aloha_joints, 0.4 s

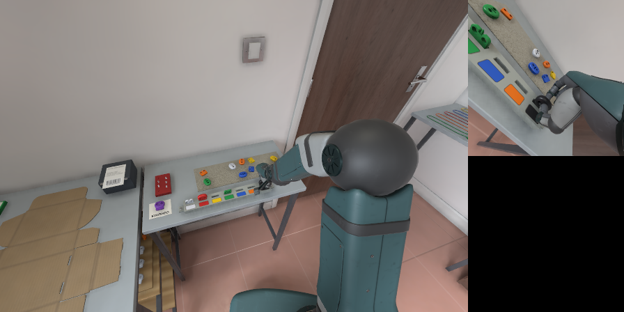R joints -13 22 126 -10 -16, 554 120 28, 13 -14 -98, 90 44 6, 2, tips 18 34 106, 18 57 108, 7 44 63. Torso joints 507. Base. Head 7 44. Camera 21 183 683, 71 9 -69, 12 -99 0
[-0.228, 0.389, 2.201, -0.172, -0.283, 0.02, 0.018, 0.034, 0.106, 0.018, 0.057, 0.108, 0.007, 0.044, 0.063, 0.507, 0.000, 0.000, 0.000, 0.124, 0.767]

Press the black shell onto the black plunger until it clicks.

[-0.227, 0.365, 2.199, -0.147, -0.277, 0.20, 0.016, 0.020, 0.107, 0.016, 0.073, 0.107, 0.007, 0.044, 0.068, 0.507, 0.000, 0.000, 0.000, 0.125, 0.767]
